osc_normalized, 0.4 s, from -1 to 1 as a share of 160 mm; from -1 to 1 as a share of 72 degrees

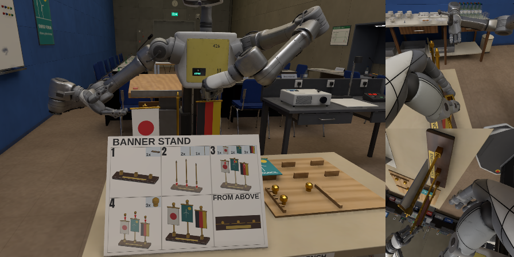R 407 -427 293, 23 91 33, -10 36 -93, 104, tips 9 -10 133, 25 112 135, 7 113 135, -11 113 131. L 469 -70 301, -57 -9 -82, -13 99 -1, 2, tips 16 -37 134, 17 -62 135, 7 -49 67, -12 -46 60. Base. Camera 1481 -293 509, -94 15 -31, 15 99 2

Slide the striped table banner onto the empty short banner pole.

[0.000, 0.000, 0.000, 0.000, 0.000, 0.000, -1.00, 0.000, 0.000, 0.000, 0.000, 0.000, 0.000, 0.000, 0.000, 0.000, 0.000, 0.000, 0.000, 0.000, -0.001, -0.010, 0.000, 0.000, 0.000, 1.00, 0.000, 0.000, 0.000, 0.000, 0.000, 0.000, 0.000, 0.000, 0.000, 0.000, 0.000, 0.000, 0.000, 0.000, 0.000]
